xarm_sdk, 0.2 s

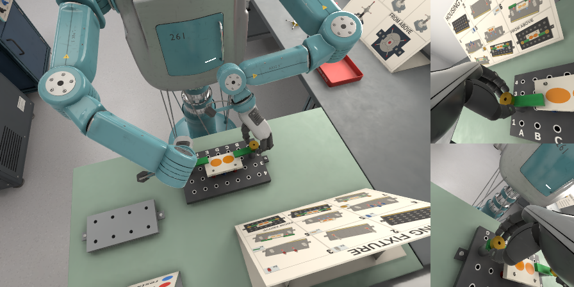R 453 -109 93, 0 0 -100, -97 26 0, 28, tips 16 25 124, 24 68 125, 6 68 125. L 453 101 94, 0 0 -100, -82 -58 0, 26, tips 16 -27 125, 24 -68 125, 7 -67 126. Base. Camera 777 -79 719, -50 9 -86, 26 97 -4
right.set_servo_cartesian([453.2, -109.2, 93.4, -180.0, -0.2, -104.8])
right.set_gripper_position(247)
right.move_thumb(15.7, 25.3, 124.1)
right.move_index(23.7, 68.0, 125.2)
right.move_middle(6.0, 68.4, 125.3)
left.set_servo_cartesian([453.3, 101.3, 93.6, 179.8, -0.1, -54.9])
left.set_gripper_position(231)
left.move_thumb(15.5, -26.5, 124.8)
left.move_index(24.0, -67.9, 125.3)
left.move_middle(6.7, -67.2, 125.7)
base.move(0.0, 0.0, 0.0)

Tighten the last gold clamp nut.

right.set_servo_cartesian([453.2, -109.2, 91.4, -180.1, -0.1, -105.6])
right.set_gripper_position(186)
right.move_thumb(14.7, 28.3, 124.1)
right.move_index(23.7, 63.0, 125.2)
right.move_middle(6.0, 63.4, 125.3)
left.set_servo_cartesian([453.3, 101.3, 91.6, 179.8, -0.1, -55.9])
left.set_gripper_position(176)
left.move_thumb(15.5, -27.5, 124.8)
left.move_index(24.0, -62.9, 125.3)
left.move_middle(6.7, -64.2, 125.7)
base.move(0.1, 0.0, 0.0)
